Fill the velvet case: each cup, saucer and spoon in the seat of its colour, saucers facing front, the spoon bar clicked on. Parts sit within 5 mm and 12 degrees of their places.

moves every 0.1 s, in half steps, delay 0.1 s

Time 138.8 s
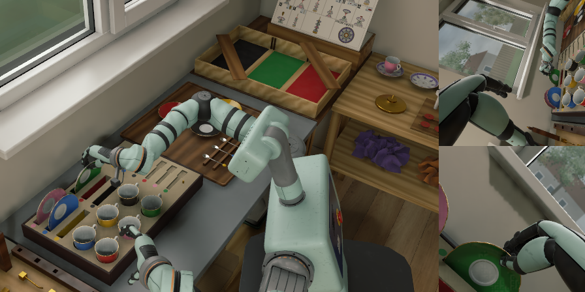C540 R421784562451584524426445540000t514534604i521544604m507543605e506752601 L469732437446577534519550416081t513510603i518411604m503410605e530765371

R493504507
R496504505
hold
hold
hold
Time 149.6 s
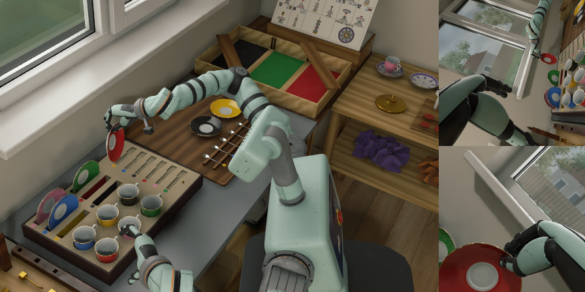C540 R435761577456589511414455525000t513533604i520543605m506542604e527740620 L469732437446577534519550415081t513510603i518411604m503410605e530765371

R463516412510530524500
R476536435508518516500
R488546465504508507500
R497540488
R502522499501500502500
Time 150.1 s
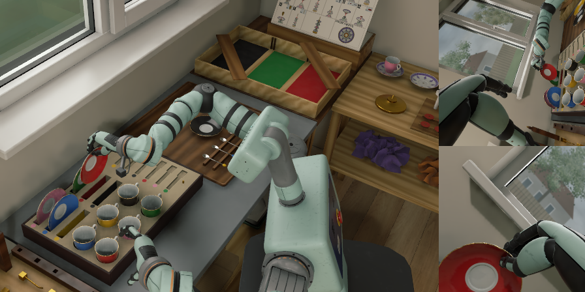C540 R426768557446579529432439540000t513533604i521543605m506542604e506744599 L469733436446577534519550416081t513510603i518411604m503410605e530765371

hold
hold
hold
hold
hold
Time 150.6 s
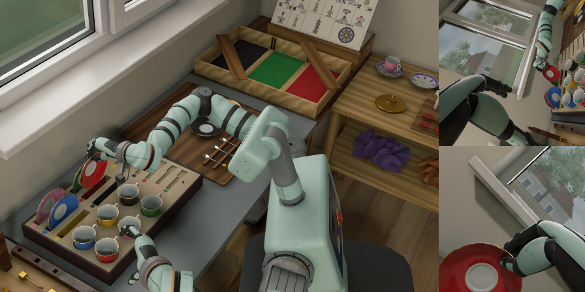C540 R426771557446578530432438540000t513533604i521543605m506542604e505746599 L469732437446577534519550416081t513510603i518411604m503410605e530765371

R505496504
R505496504
hold
hold
R502508506498500497500
R501520509496498493500t502522490i497492497
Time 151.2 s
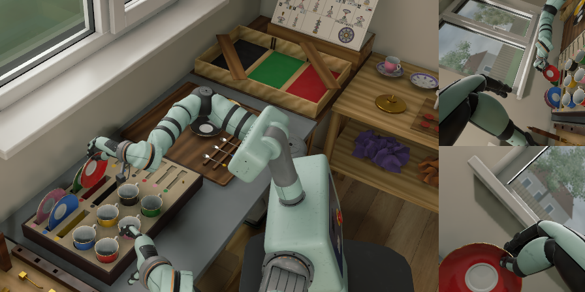C540 R426771557446578530432438540000t513533604i521543605m506542604e506746599 L469732437446577534519550416081t513510603i518411604m503410605e530765371

R503522505497498495500
R507520500
R516520495e496508498
R521518492e498502497
R520514490e496508498
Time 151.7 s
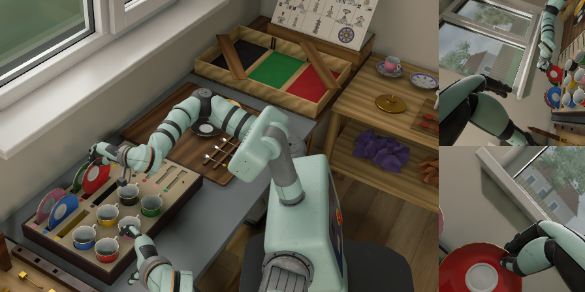C540 R427777558448581528430441540000t514533604i520543605m506542604e506748600 L469733437446577534519550416081t513510603i518411604m503410605e530765371

R516512492e495510496
R511516495499500498500
R506512498
R504512502
R500508504
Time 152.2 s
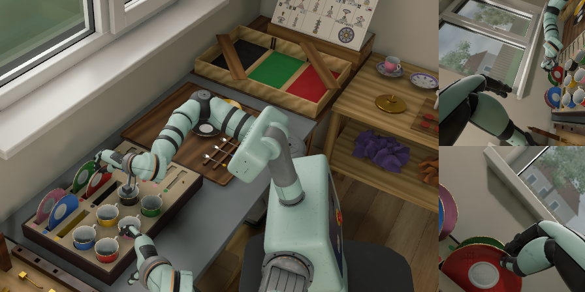C540 R430782556448581527430442541000t513533604i520543605m506542604e505750600 L469732437446577534519550416081t513510603i518411604m503410605e530765371

R494508506
R491508508
R491504508
R493502507
hold
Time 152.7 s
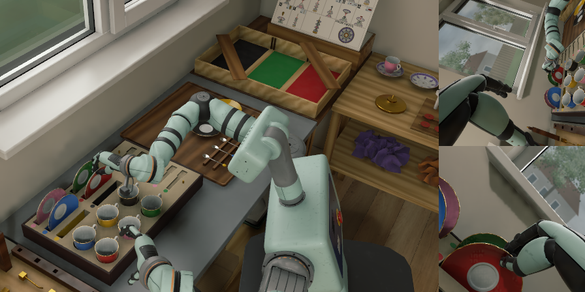C540 R428784557448581527430441541000t513533604i520543605m507542604e505751600 L469732437446577534519550416081t513510603i518411604m503410605e530765371

R500502504
hold
hold
R501498502
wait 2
Ri498491496m498490495
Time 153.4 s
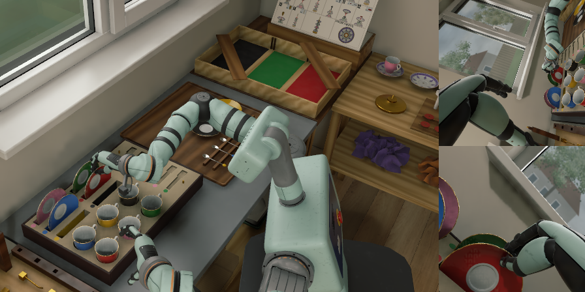C540 R427785557448581527430442540000t513533604i520543605m507543604e505751600 L469733437446577534519550416081t513510603i518411604m503410605e530765371

R503496501
Rm499491495
Ri497493497m503496499
hold
Rt502520491m500493497
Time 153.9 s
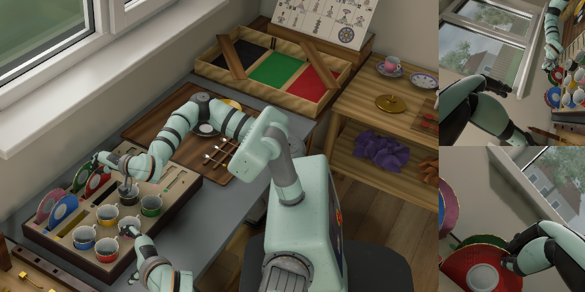C540 R427784557448581527430442541000t513534604i520543605m505543605e505751600 L469732437446577534519550416081t513510603i518411604m503410605e530765371

Rt501510496i499496498m499496497
Rt500499500i501499500m499499499
Rt500498500i501500500m500500499
Rt500498500i501501500m500501500
Rt500498500i500502500m500502500
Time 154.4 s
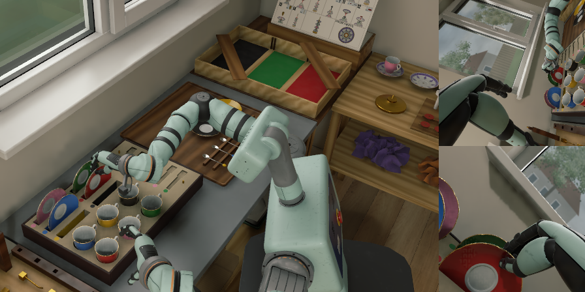C540 R427784557448581527430442541000t513531604i521545606m504544605e505751600 L469732437446577534519550416081t513510603i518411604m503410605e530765371

Rt500497500i500504500m499504500
Rt500493500i500509500m500509500
Rt500494500
Rm501506500
Ri499503500
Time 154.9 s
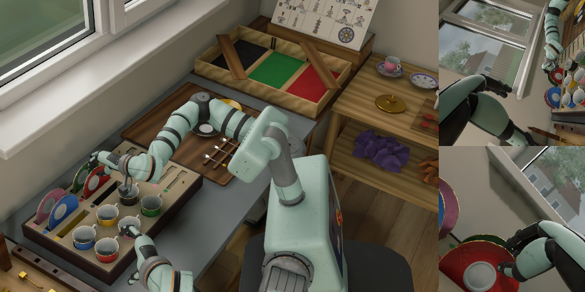C540 R427784557448581527430442541015t513525604i521553606m504552605e505751600 L469732437446577534519550416081t513510603i518411604m503410605e530765371

hold
Rm501501501
R504488502
R506474501t500499500m500501500
R512456500i500501500m500501500
R518440503499498498500
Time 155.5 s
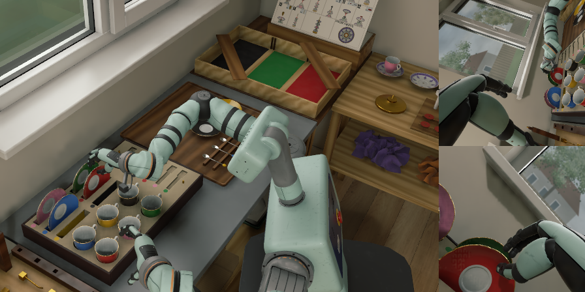C540 R428781557448581527430442541019t513524604i520555606m505555605e505750600 L469732437446577534519550416081t513510603i518411604m503410605e530765371

R530438517497494495500
R545450538495488492500
R556474559491480482500
R563502578488470470500e600488588
R569520587488462463500e620490585
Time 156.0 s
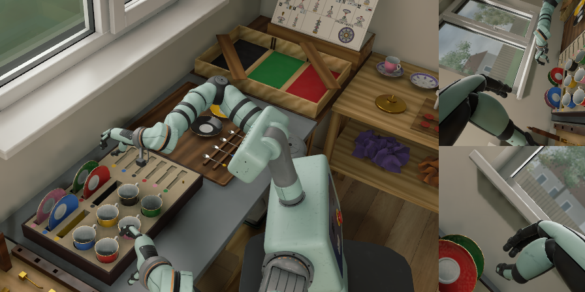C540 R439770567455588517419452534020t513523604i520556606m505555605e516743612 L469732437446577534519550416081t513510603i518411604m503410605e530765371

R570528588489458460500
R570528588491456459500
R567530588495456458500
R563530585498456459500
R563532585499458458500
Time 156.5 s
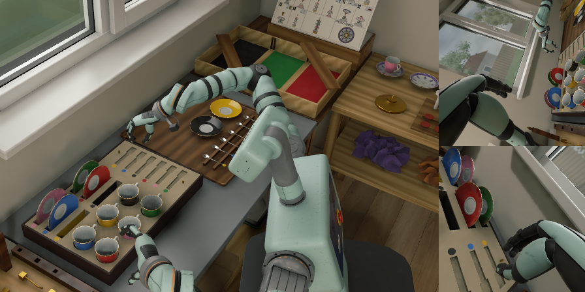C540 R458779590488599500401488499020t513523604i520556606m505555605e547742630 L469732437446577534519550416081t513510603i518411604m503410605e530765371

R565532584504458457500
R567532583509456459500
R568534582512456459500
R567534581517456459500
R567536581520458461500
